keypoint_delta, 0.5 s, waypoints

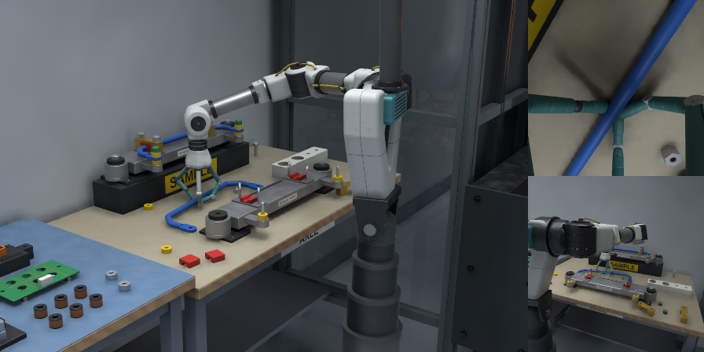R -203 848 2186, 0 100 0, 89 0 -46, 9, tips 0 -17 164, 4 7 165, -5 6 165. Base. Camera 1648, 0 32 95, 100 0 0

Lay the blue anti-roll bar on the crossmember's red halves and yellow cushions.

R500462500496499502504499498t500521487i481485485m520484483 B500500500
